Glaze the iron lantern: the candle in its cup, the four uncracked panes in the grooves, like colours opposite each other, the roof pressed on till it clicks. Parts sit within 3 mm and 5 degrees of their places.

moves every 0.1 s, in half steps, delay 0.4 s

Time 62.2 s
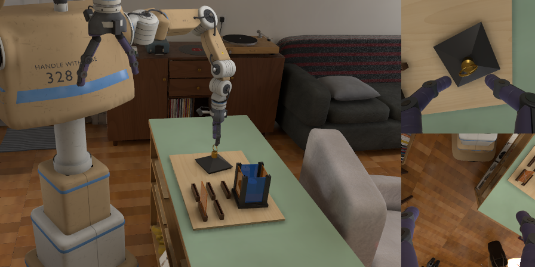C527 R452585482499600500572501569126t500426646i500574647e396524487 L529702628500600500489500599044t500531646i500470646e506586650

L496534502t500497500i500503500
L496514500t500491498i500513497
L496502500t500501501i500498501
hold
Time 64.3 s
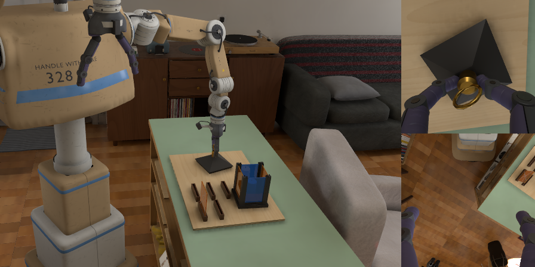C527 R452585481499600500572501569126t500426646i500574647e396524487 L528717628500600500490500600019t500517645i500482646e513594640

L512398475500514502500
L524408454500516500500
L535432430500516500500
L544456417502514502500
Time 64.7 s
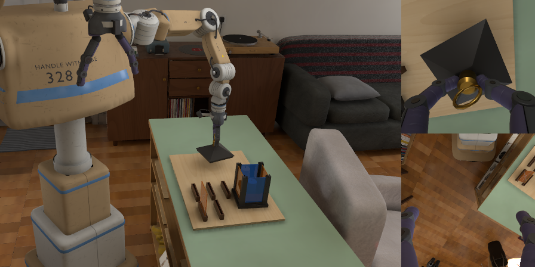C527 R451585482499600500572501569126t500426646i500574647e396524487 L529700628501600500494500600019t500517645i500482646e504584652

L551476406502512502500
L551490404500512500500
L550496401500512500500
L547496405500512500500
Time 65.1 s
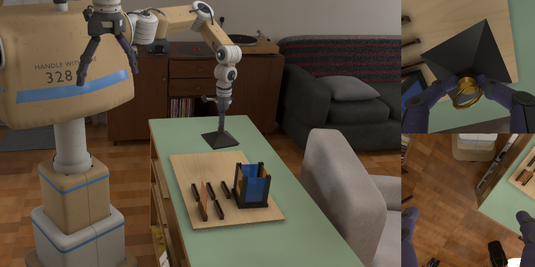C527 R451585482499600500572500569126t500426646i500574647e396524487 L534684617501600499505501600019t500517645i500482646e506583649

L549494403500512498500
L549494405500512498500
L549494405500510498500
L545496413500510498500
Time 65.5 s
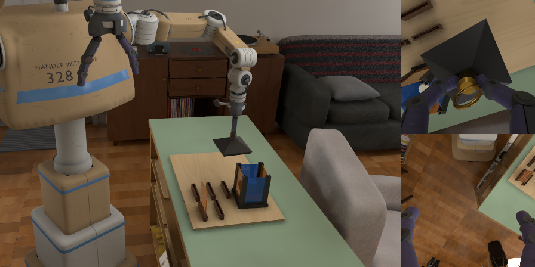C527 R452585481499600500572501569126t500426646i500574647e396524487 L544682600499600500513500599019t500517645i500482646e516587638

L533496432500508498500
L524494454500506498500
L510494477
L500494494
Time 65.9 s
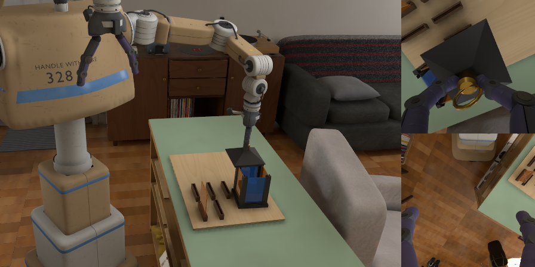C527 R452585481500600500572501569126t500426646i500574647e396524487 L555682580499600500521500598019t500517645i500482646e525591618

hold
hold
L496502502496502498500
L496510502496504498500
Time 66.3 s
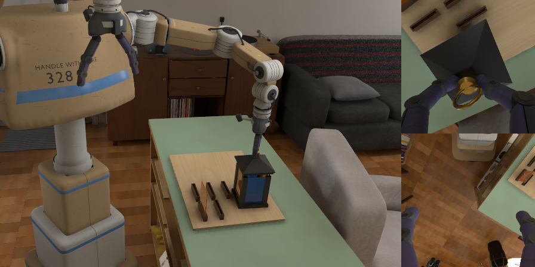C527 R452585481499600500572501570126t500426646i500574647e396524487 L561682570499600500525500597019t500517645i500482646e527592605

L496512502496504500500
L496510502
L496510502
L496510500
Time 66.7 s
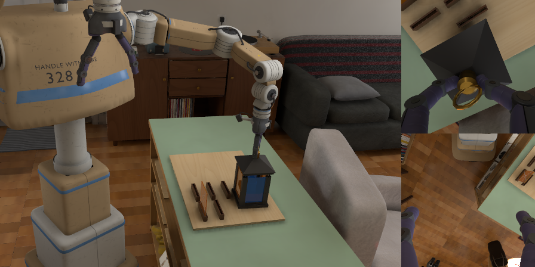C527 R452585481499600500572501569126t500426646i500574647e396524487 L561683569500600499526501597019t500517645i500482646e527593606

hold
hold
hold
L498502502
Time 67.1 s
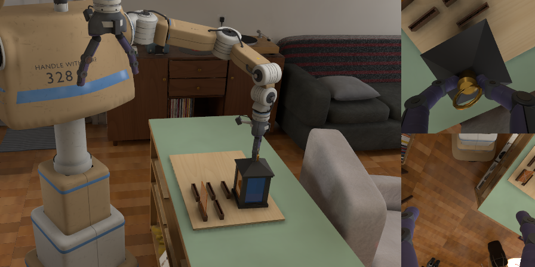C527 R452585481499600500572501569126t500426646i500574647e396524487 L561686570500600498527502596019t500517645i500482646e527595606

L496510502
L496514500e503504484
L498520500
hold
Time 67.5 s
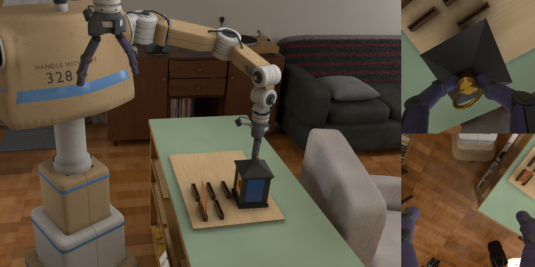C527 R451585481499600500572500569126t500426646i500574647e396524487 L561687570500600498527502596019t500517645i500482646e527595606

hold
L498508500
L498500502
L498494502
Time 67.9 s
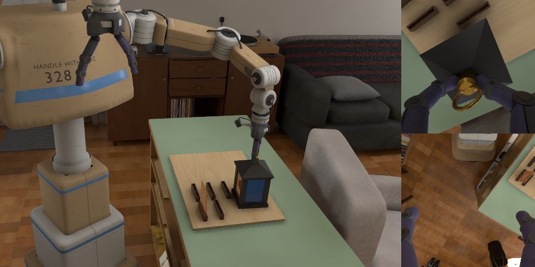C527 R451585482500600500572500569126t500426646i500574647e396524487 L561688570501600497527502596018t500517644i500482645e527594605

L498488500
L498488500
hold
hold
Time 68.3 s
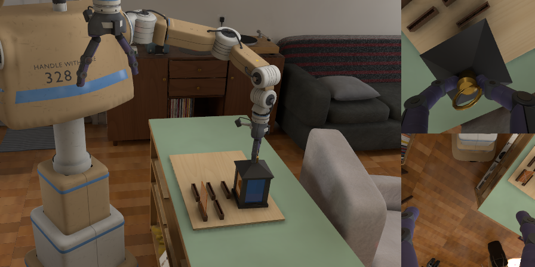C527 R452585481499600500572501569126t500426646i500574647e397525487 L561688570500600498528502596019t500517644i500482646e527594605

hold
L498492500t500476489i500536481
L498494500t500492497i500513495
Lt500501500i500499500
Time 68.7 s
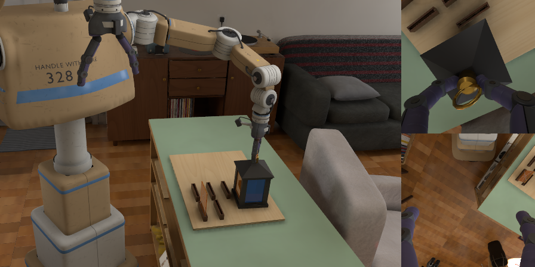C527 R452585481499600500572501570126t500426646i500574647e396524487 L561687570500600498528502596019t500517645i500482646e527594606

Lt500503500i500497500
L498496500t500504500i500496500
L496494500t500511500i500490500
L496478502t500509501
L496456502i500495500
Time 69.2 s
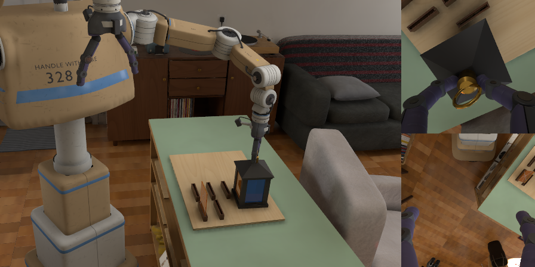C527 R451585481499600500572500569126t500426646i500574647e396524487 L561687570500600498527502596024t500520645i500479646e527594606

L494432502t500513501i500487500
L490418503t500522500i500479500e505450510
L469416506e500440524
Re506502504 L447428514e493446538
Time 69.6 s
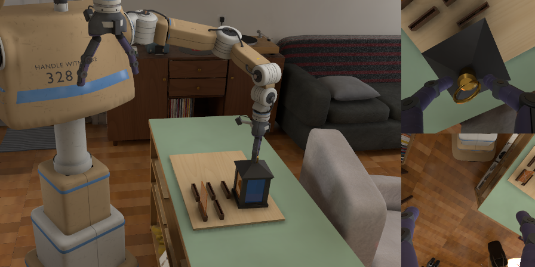C527 R452585481499600500572501569126t500426646i500574647e396524487 L561683570500600497527502596042t500529646i500471647e527592607

L426456520e486464547
L418480522e485480543
L431494517e489494533
L451498512e493500519
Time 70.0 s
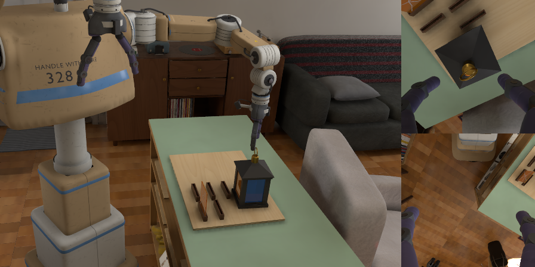C527 R452585481499600500572501569126t500426646i500574647e396524487 L558669570501600497527502596081t500550646i500452647e527584611

L471498506
hold
hold
hold
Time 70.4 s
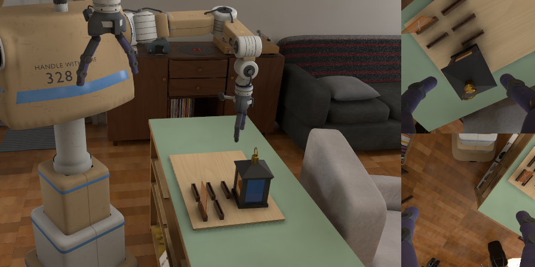C527 R451585482499600500572501569126t500426646i500574647e396524487 L544665574501600497527502596085t500551646i500450647e524579622

hold
hold
L496498500
hold
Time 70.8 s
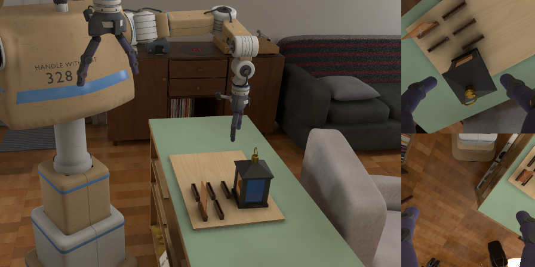C527 R452585481499600500572501569126t500426646i500574647e396524487 L542665575500600498527502596085t500551646i500450647e523579623

hold
hold
hold
hold
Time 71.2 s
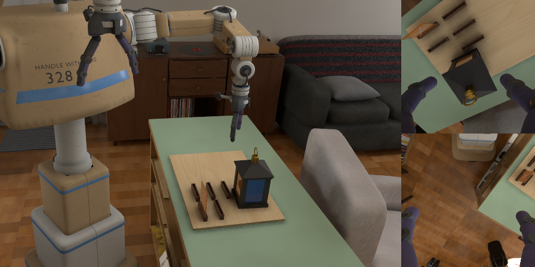C527 R451585482499600500572501569126t500426646i500574647e396524487 L542665575500600498527502596085t500551646i500450647e523579623

hold
hold
hold
hold
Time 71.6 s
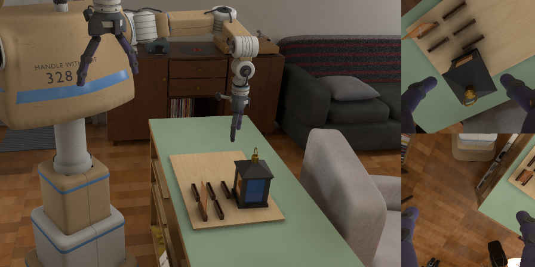C527 R452585481499600500572500569126t500426646i500574647e396524487 L542665575500600498527502596085t500551646i500450647e523579623

done
